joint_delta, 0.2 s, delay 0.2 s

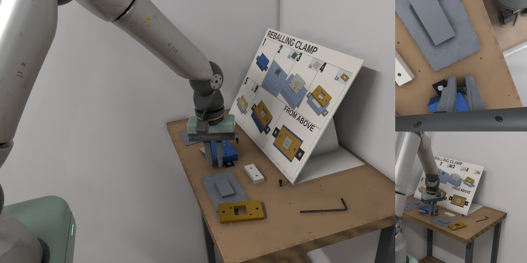R joints -22 32 0 107 1 40 -46, 503 191 21, 1 1 -100, -93 37 0, 14. Torso joints 489. Camera 332 -482 482, 17 86 -47, 96 -25 -11

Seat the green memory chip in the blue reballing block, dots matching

R501497495506495505500493
